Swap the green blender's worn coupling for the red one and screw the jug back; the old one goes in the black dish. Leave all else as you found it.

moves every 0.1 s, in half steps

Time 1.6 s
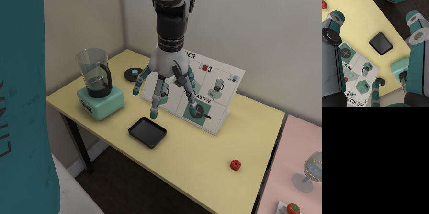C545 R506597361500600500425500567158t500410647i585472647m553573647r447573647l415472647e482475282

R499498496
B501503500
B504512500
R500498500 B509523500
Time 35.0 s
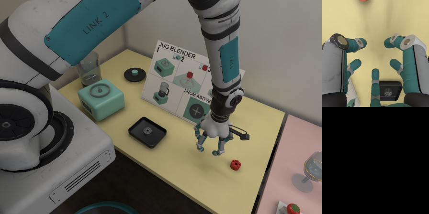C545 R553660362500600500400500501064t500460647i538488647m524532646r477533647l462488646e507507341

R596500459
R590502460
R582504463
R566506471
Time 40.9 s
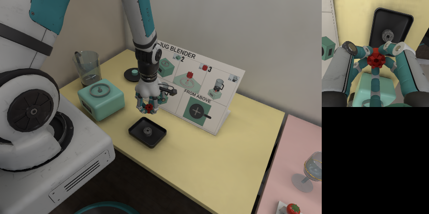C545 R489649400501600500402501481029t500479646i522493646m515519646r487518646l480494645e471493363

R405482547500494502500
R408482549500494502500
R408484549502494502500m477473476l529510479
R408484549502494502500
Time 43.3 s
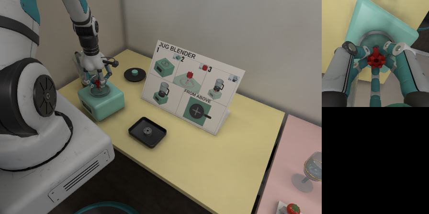C545 R434643430500600500405500468029t500479646i522493646m515519646r487518646l480494645e437496373

R501500496500502500500
R501504496500504500500
R499506496500504500500
R500508498
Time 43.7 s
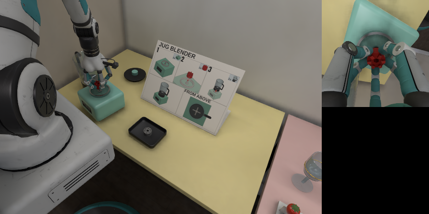C545 R434645430500600499404500471029t500479646i522493646m514519646r487518646l480494645e437496374

R500508498
R502508498t501523487i465510474m476473476
R502506498
R502508498
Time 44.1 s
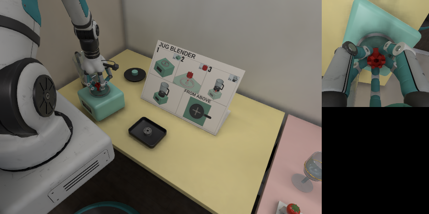C545 R434647430500600500404500471029t500479646i522494646m514519646r487518646l480494645e437498375

R500508498
R500508498
R502508498
R502508498
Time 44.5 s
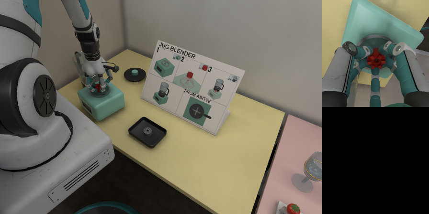C545 R434649430500600499404500471029t500479646i522494646m514519646r487518646l480494645e437499377

R500508498
R500508498
R502508498
R500498498
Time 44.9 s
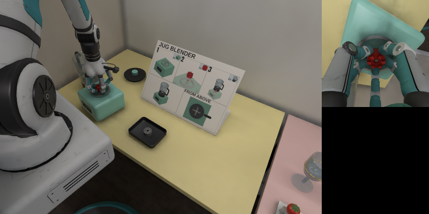C545 R434650430500600500404500471029t500479646i522494646m514519646r487518646l480494645e437500377

Rt501522486i465509475m477473476r524474476l529509479
Rt501522486
Rt501522486
Rt501522487
hold
Rt501519490i469508480m480476481r520477481l525508484
R502500498t500508496i486504493m491489493r510490493l511504494
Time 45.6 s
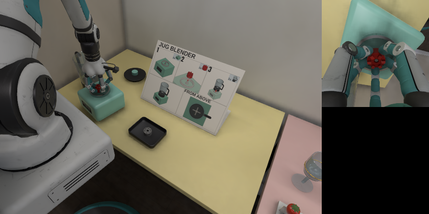C545 R434650430500600500404500471031t500478646i523494647m515520647r486519647l479494646e437500377

Rt500500499i499500500m500500501r500500501l501500500
Rt500499500i501500500m500501500r500501500l499500500
hold
Rt500499500i500500499m500500499r500500499l500500499
Rt500498499i501499499m501501499r499501499l498499499
Rt500494499i504498499m502504499r497505499l495498499
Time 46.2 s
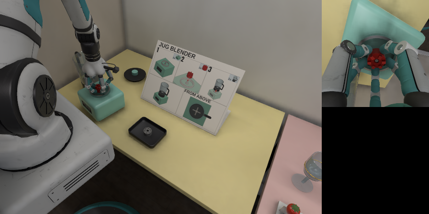C545 R434650430500600500404500471035t500476646i525493646m516522646r485521647l478493645e437500377

Rt500494501i505497500m503504500r496505500l493497501
Rt500497501i502498500m501502500r498503500l496499501
R499488496t500496501i503498500m502503500r498503500l495498501
R499476496502498500500t500494500i505498500m503505500r497504500l494498501
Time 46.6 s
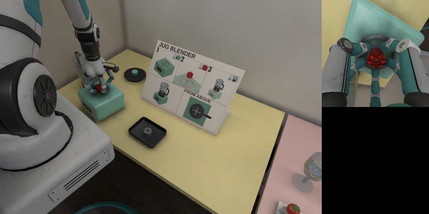C545 R434649430500600500404500471046t500470646i529490646m518525646r482525646l472491646e437499377

R500466498502496500500t500490500i509497500m505508500r495507500l491497500
R500458500500494500500t500489500i511497500m507509500r494509500l489496500
R498452502500494500500t500489500i512496500m507510500r493510500l488496500
R495446507500494500500t500489500i512496500m507510500r493510500l488496500
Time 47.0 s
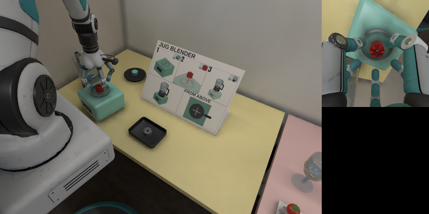C545 R434639431500600500406500467070t500457647i541487646m526535646r475535646l460487646e437494372

R489442514500494500500t500489500i511496500m507510500r493510500l488496500
R482444524500494500500t500488500i511496500m507510500r493510500l489496500
R478450533500494500500t500488500i511496500m507510500r493510500l489496500
R476458542500494500500t500488500i512496500m507510500r493510500l488496500
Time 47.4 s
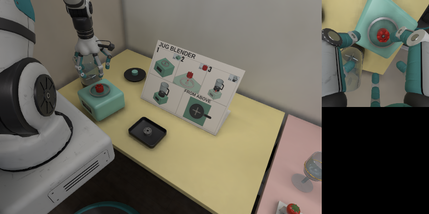C545 R430628437500600501407500462098t500443647i553482646m534547646r467546647l447482646e436490368

R473466548500494500500t500489500i512497500m507510500r493510500l488496500
R469474551500492500500t500489500i512497500m507510500r493510500l488496500
R469480551500492500500t500489500i511497500m507510500r493510500l489497500
R469488551500494500500t500488500i511496500m507509500r493509500l489497500
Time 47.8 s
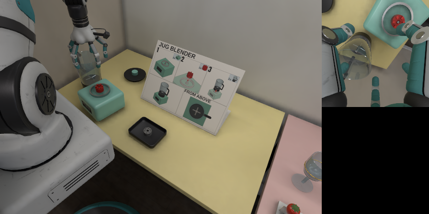C545 R423623449501600500410500457127t500429647i567478647m542558647r459558647l433478647e433493371

R468492553500494500500t500489500i511496500m507509500r493509500l489497500
R468494553500494500500t500489500i511496500m507509500r493509500l489496500
R469498549500494500500t500491501i511496500m507510500r493510500l489496500
R472500544502494502500t500491500i510497500m506507500r494508500l490497500
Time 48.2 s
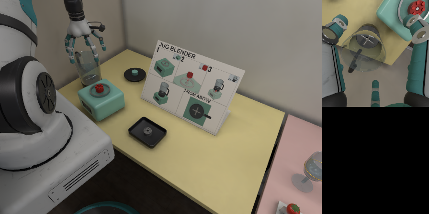C545 R416623461501600499412500453156t500415647i581473647m551570647r450569647l419473647e430501377

R475502538502494502500t500494500m503504500
R480502533t500496499
R485502525500496500500
R487502519500494500500
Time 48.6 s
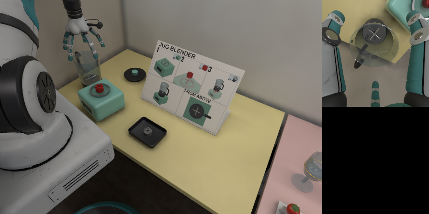C545 R412624468500600499414500450158t500410646i586472647m553573647r447573647l414472647e427507382

R492500510
hold
hold
hold
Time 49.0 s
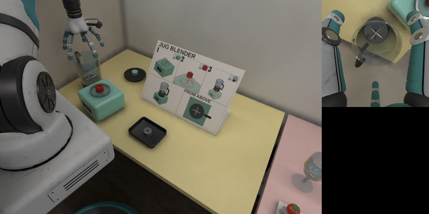C545 R412624469500600500414500449158t500410646i586472647m553573647r447573647l414472647e427509383

R502530498t500502500i499500500m499499500r500499500l501500500
R502560498t500506500i495501500m497496500r503496500l505501500
R500570498t500509500i492503500m495493500r505494500l508502500
R499564496t500510500i490503500m494492500r506492500l510503500
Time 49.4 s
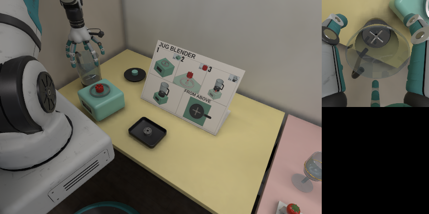C545 R412636470500600499414500449150t500417647i579474647m549567647r451567647l421474647e426515386

R501552496t500510500i490503499m494492499r506492499l510503499
R501538496t500507500i490503499m494491499r506492499l510503499
R500518498t500506500i490503500m494491500r506492500l510503500
R499504496t500505500i490504500m494491500r506492500l510504500
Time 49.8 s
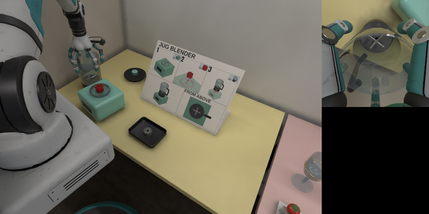C545 R412644470500600500414500449127t500427647i567478646m541557646r458558647l433478646e426520389

Rt500506500i489504500m493491500r506491500l511504500
Rt500507500i495502500m493491500r506491500l511504500
Rt500508500i501500500m500501500r507491500l511504500
Rt500508500r500501500l500500501
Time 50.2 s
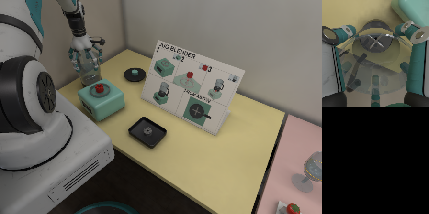C545 R412644469500600500414500449114t500434647i565478646m539554646r464551647l442481647e426520388

Rt500497500i497502500m498497500r501499500l501501500
Rt500506500i479507499m487482499r508486499l514505499
Rt500517499i465511496m478470495r518472495l530510494
Rt500528497i458514492m474464491r525466490l540513489
Rl540514489
Rt500526497
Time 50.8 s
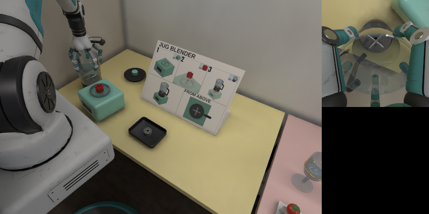C545 R412644469500600499414500449110t500436647i562479646m537552646r464549647l443480647e426520388

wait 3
R502494498
hold
hold
Rm476465491l539515490
hold
R499482496
R499462496
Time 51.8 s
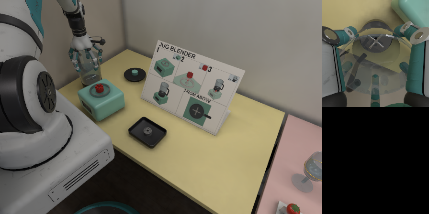C545 R412643469500600499414500449110t500436647i562479646m537552646r464549647l443481647e426519388

R501438494
R504420491
R509410484r526468489l538515489
R513406475
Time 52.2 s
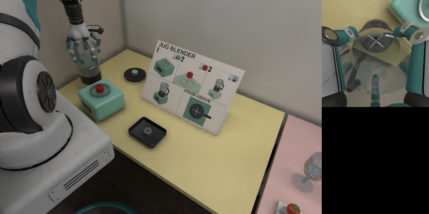C545 R413628468500600500414500449110t500436647i562479646m537552646r464549647l443481647e427509383

R519410462
R527418450
R535432438
R541448427
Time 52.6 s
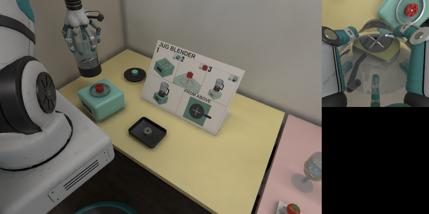C545 R418611458500600500414500449110t500436647i562479646m538552646r465549647l443481647e431494371

R543464420
R545478418
R543492420
R539500427
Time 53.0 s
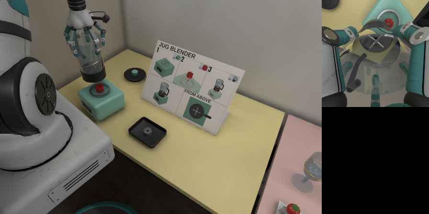C545 R428606441500600500414500449110t500436647i562479646m538552646r465549647l443481647e435483358

R533504440
R526506454500498500500
R516504468
hold
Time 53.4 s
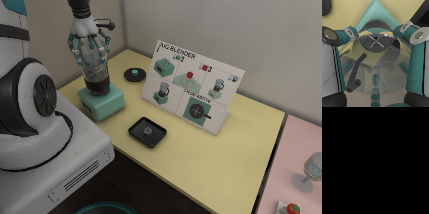C545 R433608431500600500414500448110t500436647i562479646m538552646r465549647l443481647e438479353

hold
hold
hold
hold
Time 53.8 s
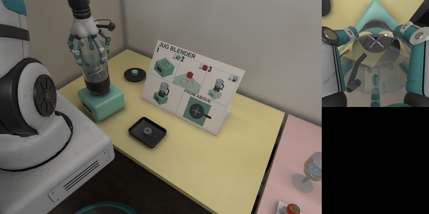C545 R433609430500600500414500448110t500436647i562479646m538552646r465549647l443481647e438479353

R491506498501502494500
R482518500500504488500
R478524500500502488500
R482522500498500492500
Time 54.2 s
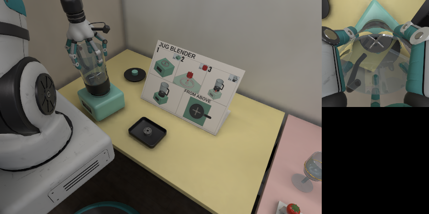C545 R430613431508600499414506450110t500436647i562479646m538552646r465549647l443481647e435481356

R491516498499500496500
R501508496
R505502495i459515491m475465490l538516489
R509498496
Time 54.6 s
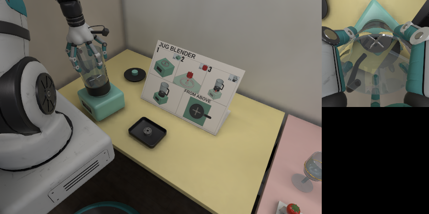C545 R430616431509600499414507450110t500436647i562479646m538552646r465549647l443481647e434483358

R511498496
R511498496500500502500
R513500495502500508500
R517500495502500512500
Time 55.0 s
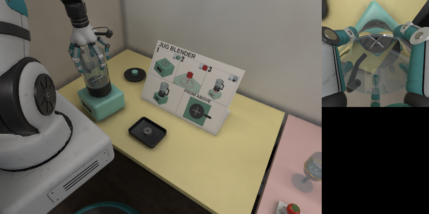C545 R433617431505600499414503450110t500437647i562480646m537552646r465549647l443481647e436483358

R513502495502500510500
R506502499501500506500
R502500498
R502496498502500500500
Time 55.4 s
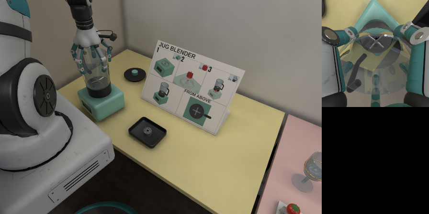C545 R434618430500600500414500450110t500437647i562480646m538552646r465550647l443482646e438483358

hold
hold
R500496500500514500500
R500496500502534500500
R500496500502556500500
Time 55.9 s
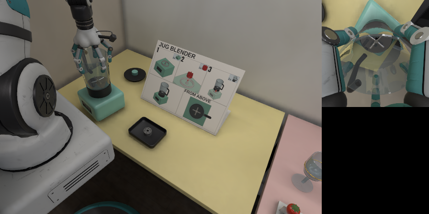C545 R434618430500600500408500460110t500437647i562480646m538552646r465550647l443482646e438483358

R502496500500576500500
R502498500502592500500
R502498500502602500500
R502496500502606500500
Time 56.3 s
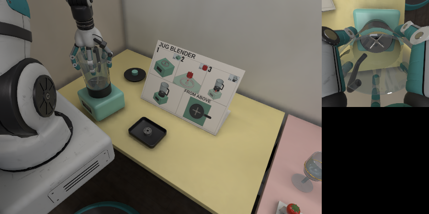C545 R434618430500600500403500524110t500437647i562479646m538552646r466550647l443482646e438483359

R502498500502606500500
R502498500502606500500i460516491l537514490
R502496500502608500500
R502498500502608500500
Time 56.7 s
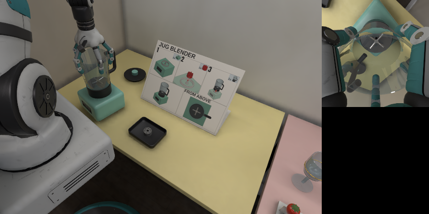C545 R435618430500600500450500587110t500437647i562479646m538552646r466550647l443482646e438483358

R500498500502606500500
R500496498502606500500
R500496500500606500500
R500498500500602498500
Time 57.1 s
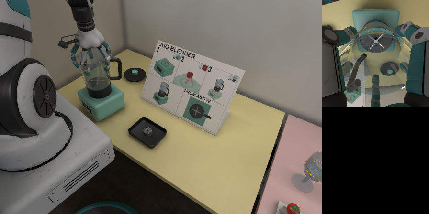C545 R435619429500600500527500596110t500436647i562479646m538552646r465549647l443481646e438483358

R500496500502594498500
R500496500502580500500
R500496500500566500500
R500496502500548498500
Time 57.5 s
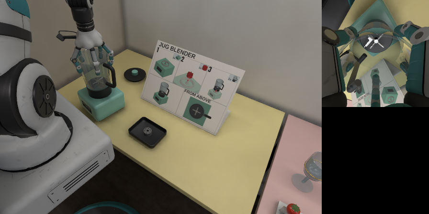C545 R434619429500600500577500564110t500437647i562479646m539552646r466550647l443482646e438483358

R500496502500536498500i460517491m473466490
R500496502500530500500
R502496502500524500500
R502496502500516498500
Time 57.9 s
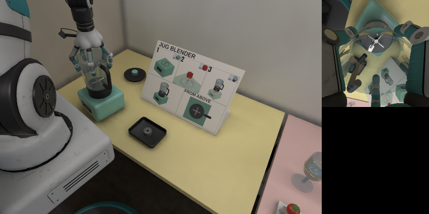C545 R434619429500600500588500547110t500436647i562478646m539551646r466550647l443482646e438483358

Rt500525497i461519491m472467490r523467489l538513490
hold
hold
R502498500500502500500t500513499i479510498m484483498r512482497l520506497
R502498500500500500500t500501500i500500501m500499500r501500500l500501500
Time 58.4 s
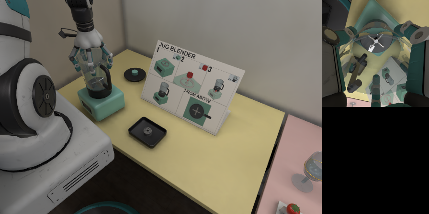C545 R434619429500600500588500548110t500436647i562479646m539552646r466550647l443482646e438483358

R502496498500502498500t500499500i500499500m501500500r501501500l499501500
Ri500499500m501500500r501501500l499501500
R502498498500502500500t500500501i500499500m501500500r500501500
Rt500499500r500501500l499501500
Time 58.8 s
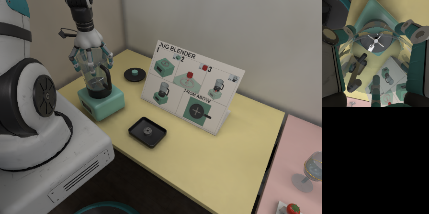C545 R434619429500600500588500548115t500433647i564477646m541553646r465552647l441482646e438482358

R500494500t500496500i504499500m503503500r497504500l496499500
R500490500t500493499i508499500m504508500r493507500l488496500
R498482500t500488499i511499500m505510500r491509500l484494499
R498472498t500489500i511498500m505510500r491509500l486494500
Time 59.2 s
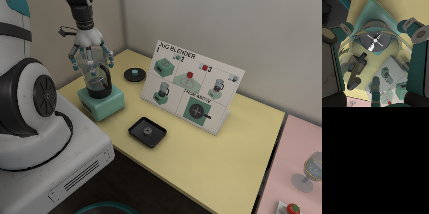C545 R434617430500600500588500547130t500426646i571476647m544559646r459558647l431479647e438482357

R498456498r493507500
R499442496i503500500l497499500
R499428496i500501500m500501500
R500422492t500501500i499501500
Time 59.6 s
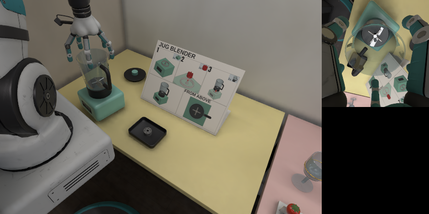C545 R434605430500600500588500547146t500419646i578475647m548565646r453565647l423475647e438478350

R501426473
R502436451i499500500
R504454438
R504472436
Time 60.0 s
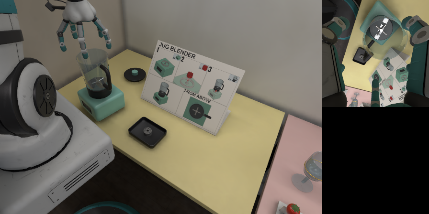C545 R434591421500600501588499547145t500420646i577475647m547565646r453565647l423475646e439472336

R502486447498502500500
R502494461
R502498477
hold
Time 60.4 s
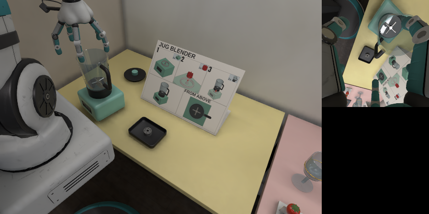C545 R435590412500600500588500547145t500420646i576475647m547565646r453565647l423475646e439470328

hold
hold
R502498498
hold
R502500498
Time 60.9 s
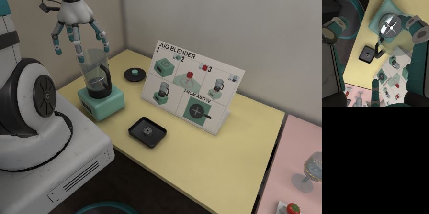C545 R435590412500600500588500547145t500420646i576475647m547565646r453565647l423475646e439470328

hold
hold
R502498498
hold
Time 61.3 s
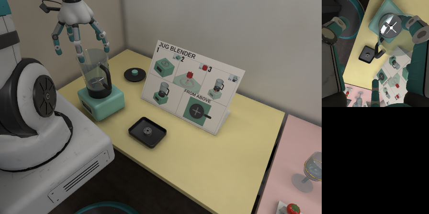C545 R435590412500600500588500547145t500420646i576475647m547565646r453565647l423475646e439470328

hold
hold
hold
hold
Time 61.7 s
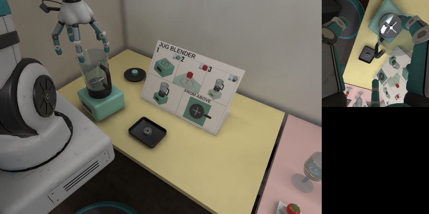C545 R435590412500600500588500547145t500420646i576475647m547565646r453565647l423475646e439470328

done
